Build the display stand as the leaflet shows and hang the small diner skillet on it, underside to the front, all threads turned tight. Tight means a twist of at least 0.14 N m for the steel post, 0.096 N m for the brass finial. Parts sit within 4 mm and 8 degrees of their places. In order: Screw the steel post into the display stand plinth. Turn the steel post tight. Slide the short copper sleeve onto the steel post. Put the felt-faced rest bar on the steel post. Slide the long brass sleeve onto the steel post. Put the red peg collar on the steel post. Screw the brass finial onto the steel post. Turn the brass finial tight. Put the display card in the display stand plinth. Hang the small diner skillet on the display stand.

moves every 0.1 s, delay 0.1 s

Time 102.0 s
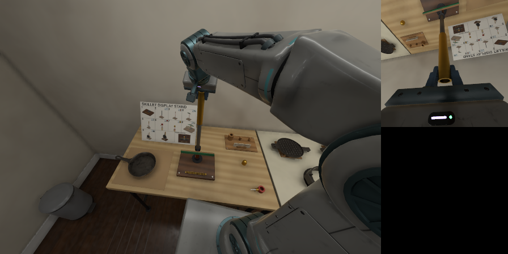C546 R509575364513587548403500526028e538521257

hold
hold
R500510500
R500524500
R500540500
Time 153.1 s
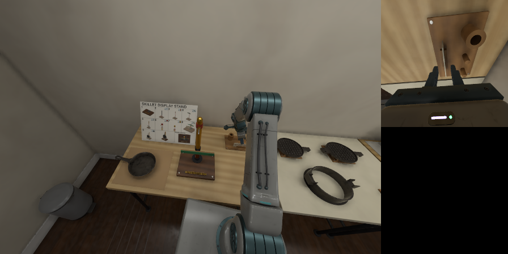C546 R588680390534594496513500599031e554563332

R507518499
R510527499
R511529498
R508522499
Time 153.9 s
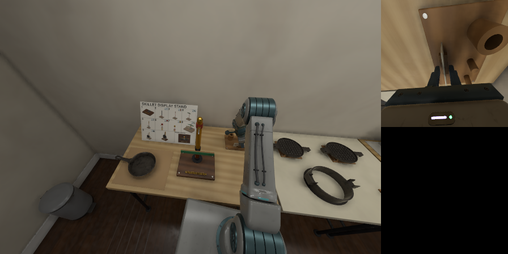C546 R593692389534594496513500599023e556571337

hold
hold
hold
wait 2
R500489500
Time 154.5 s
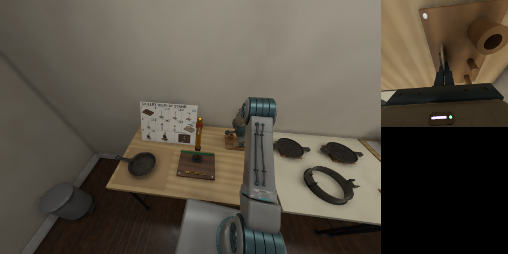C546 R593691389534594495513500599002e556571337

R499478498
R493469490e497473484
R486468479e492467479
R477473467e485464476
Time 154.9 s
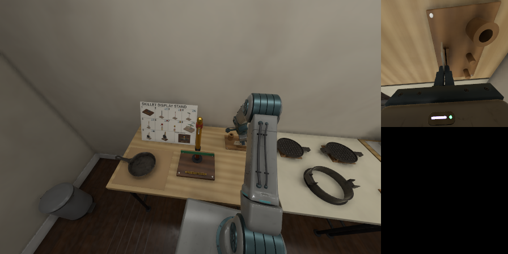C546 R590681385534594496513500599002e555561331

R471481458e479466476
R468485454e477468475
R468486453e477470473
R469486453e478472472
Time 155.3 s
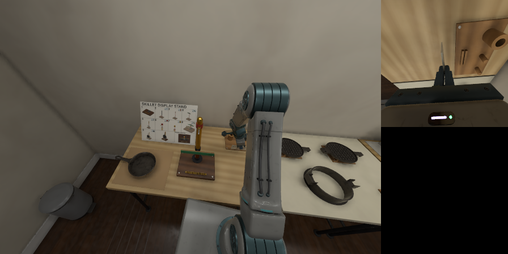C546 R580675370534594496513499599002e548551323

R468486453e479474471
R468486454e480475469
R468486454e481477468
R467487454e483479467
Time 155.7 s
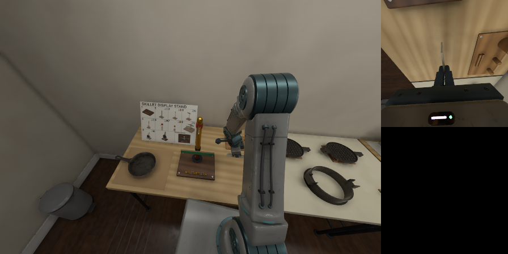C546 R567669351534594496513499599002e539540312

R465488455e484481467
R462490457e485484469
R459491460e486486471
R456495463e485490475
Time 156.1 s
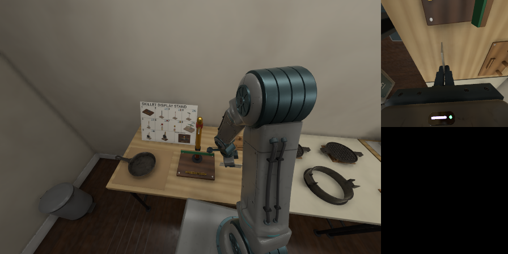C546 R550664331534594496513499599002e531530295

R453498468e483494482
R449504478e479501493
R447510488e475507504
R446518500500500500500e470515516
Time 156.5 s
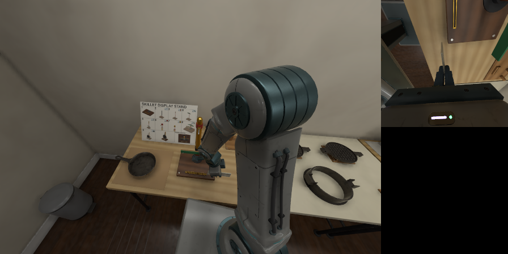C546 R530665322535594496513499599002e522530291

R448522510
R450524517
R454525519
R465524521
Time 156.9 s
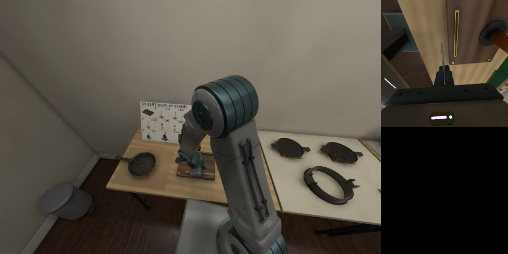C546 R510674327535594496513499599002e509539301

R478523522
R491520522
R498517519
R501510511
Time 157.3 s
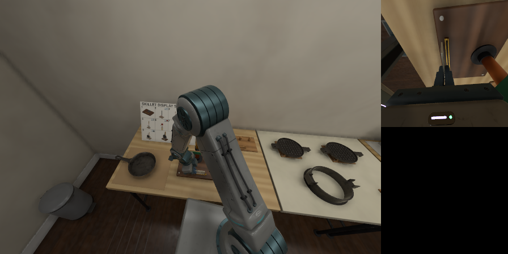C546 R504683335535594496513499599002e503548309

R501503504
hold
R500499500
hold
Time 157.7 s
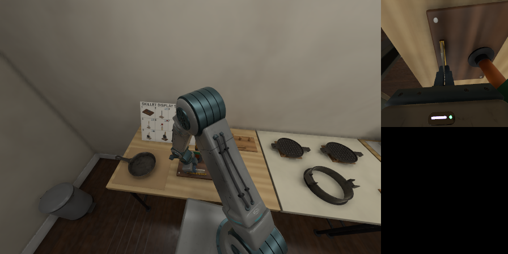C546 R504684336535594496513499599002e503548310

R501501500500500500505
R504504499
R506506499500500501500
R505507499
R503507500
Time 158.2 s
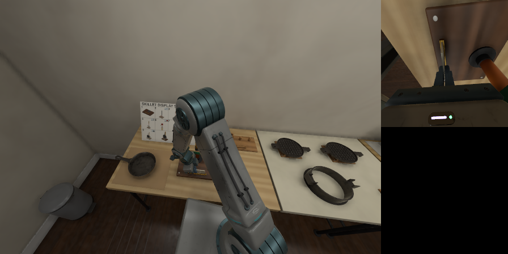C546 R506685336534594496513499599002e503549311

R501508500e491507502
R500507500e491506501
R500504500e494504500
R500501500
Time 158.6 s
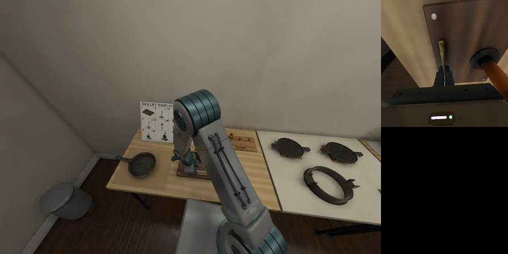C546 R506688336534594496513499599002e501551311

hold
hold
R500500500500500500518
hold
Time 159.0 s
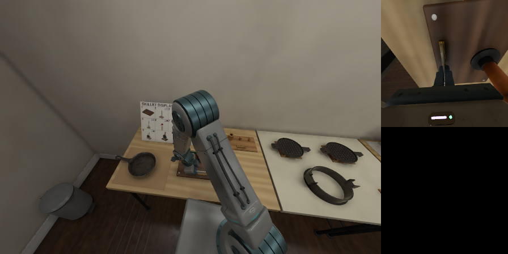C546 R506688336534594496513499599021e500551311

hold
hold
R501500500
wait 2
R500500500
hold
R499498500
R496488500
R490477501500501501536
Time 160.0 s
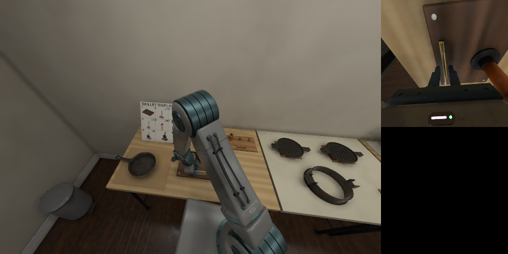C546 R506688336534594496513499599020e500551311

R478471500500501503500
R465472498501501507500
R451480496502501512500
R442488494503502515500
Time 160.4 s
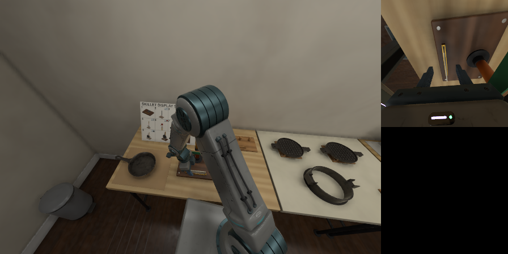C546 R498678336530595497514499599056e504545305

R437494496503502516500
R435496499503502516500
R436498503502502515500e496506506
R437499507502502514500
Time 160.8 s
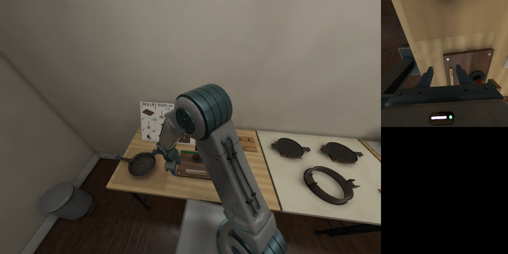C546 R470674335506600501517498599056e502544303

R438501512502502513500
R438503514502501512500e481517507
R438504515502501512500e478519507
R439505517502501511500e479522509
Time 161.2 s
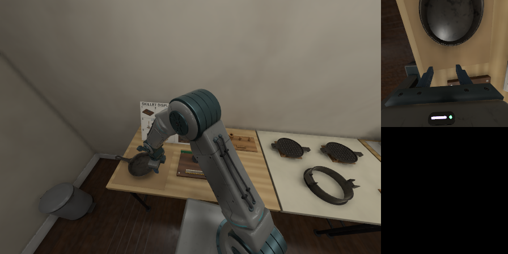C546 R444675339489599503519499598056e496550306

R440505518502501511500e481524512
R441505519502501510500e481527512
R441505520502501510500e480529512
R441506521502501510500e480532511
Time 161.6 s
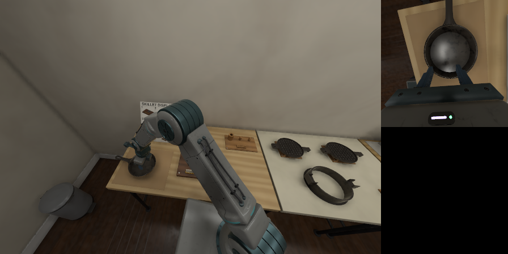C546 R423676345477597505521500598056e490558310

R441507522503501510500e479535511
R442507522503502509500e479539510
R443506521502502509500e478542508
R445506521502501509500
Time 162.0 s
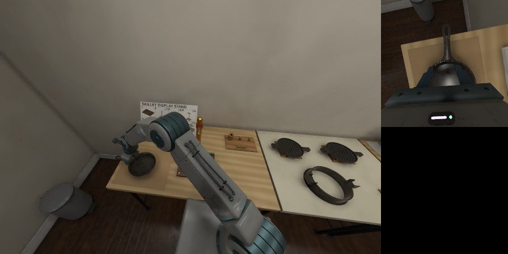C546 R396679355464593509523500597056e479576315

R454505518502500508500
R467504513501501506500
R483502508
R494501503
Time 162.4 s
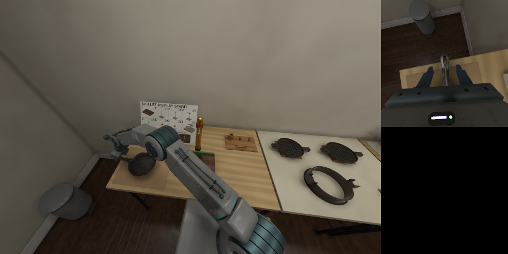C546 R379680361455589510524501597056e473589315

hold
hold
R495511502501500500492
R490522503
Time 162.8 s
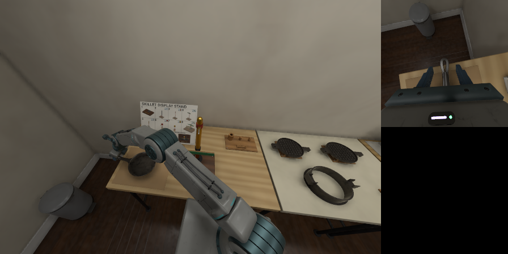C546 R378681361455589511524501597056e472591315

R487529502
R489524502
R494515501500499500500
hold
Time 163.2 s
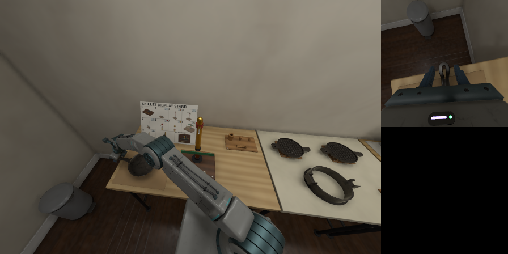C546 R373691362455589511524500597048e468603315

hold
R500499500500500500460
R500500500500500500460
R500500499500500500460
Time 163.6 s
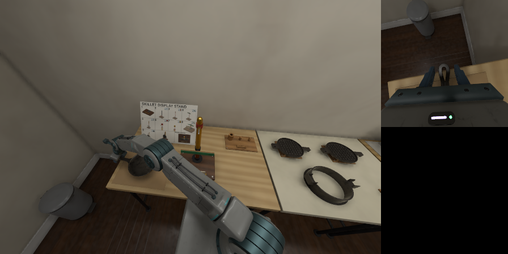C546 R373691362455589510523500597034e468604315

R501500500500500500473
hold
hold
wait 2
R504489499499500496500
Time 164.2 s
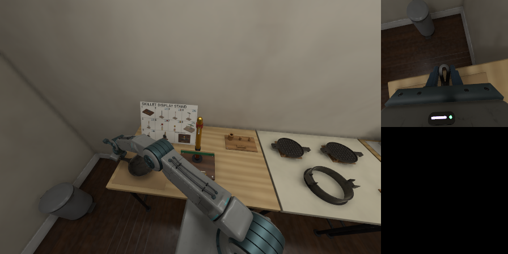C546 R373692362455589510523500597028e468604315

R508476498498500492500
R511459497498500488500
R516452496497500485500
R521449495496500483500
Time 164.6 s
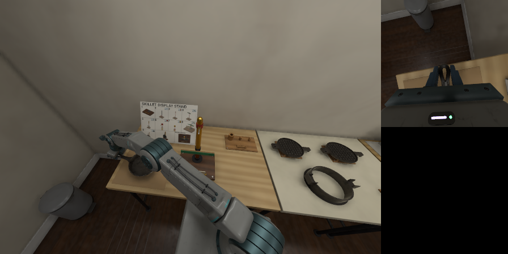C546 R378679361470595508523500597028e467598312

R525450494496500482500
R529452492496500482500
R533454491496500482500
R538457491495500482500
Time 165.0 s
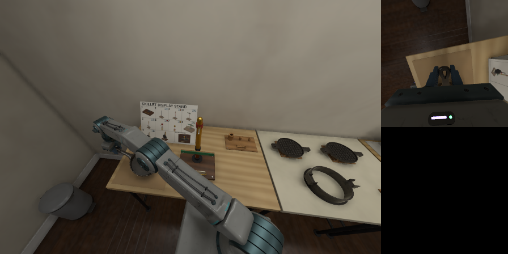C546 R389661358494600502523499597028e466595309

R542459490495500481500
R545463489495500481500
R548467488496500481500
R551470487496500481500
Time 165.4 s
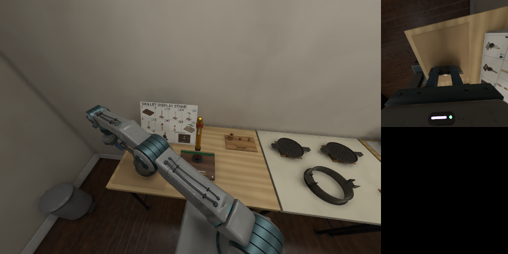C546 R404648355516599496523500597028e467589308

R552471487495500481500e514467496
R551471487495500482500
R550470488496498484500
R549467486498493489500
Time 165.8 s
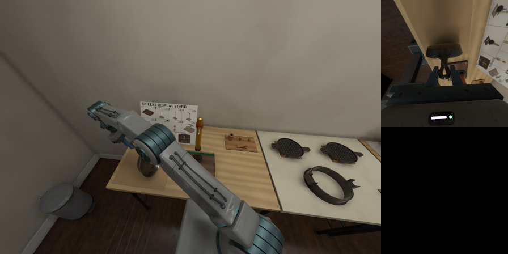C546 R427636349542590490522500597028e474572305

R548466485500487494500
R548466484501481499500
R548467483501477502500
R548468484500475504500
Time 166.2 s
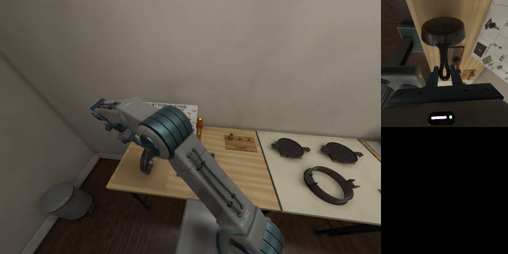C546 R446625343546589502498498600028e489547294

R547469485500473504500
R545473487501472503500
R542476489502472502500
R538479491502472501500
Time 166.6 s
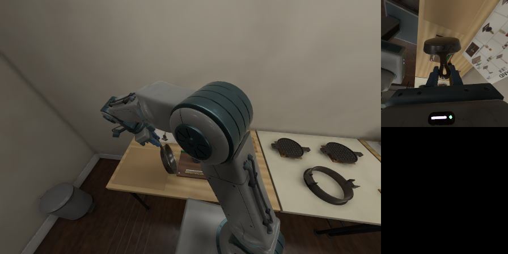C546 R465615338537591520460496592028e510530280

R535482494501471499500
R533487496501471498500
R531490498502472498500
R528493500502472498500
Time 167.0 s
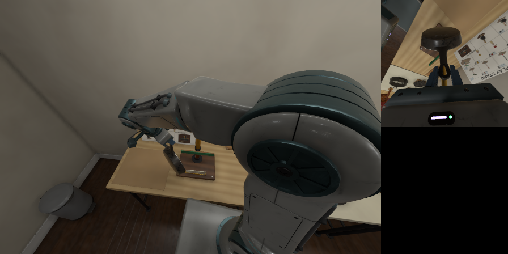C546 R479611337527590535427496568028e526523267

R527495502502472497500
R525499505502472497500
R525501507503473497500
R528502509503476497500
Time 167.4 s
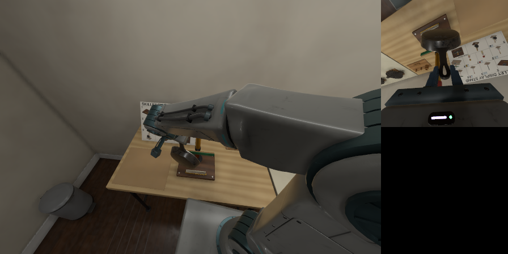C546 R489611339514588546406497534028e537521257

R530503510502481497500
R530504511501487498500
R528504511501492499500
R525503510501496499500
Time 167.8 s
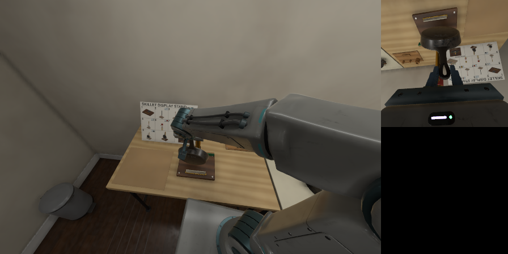C546 R501614343506587549401499514028e543521252

R522501508501498499500
R513500505
hold
hold
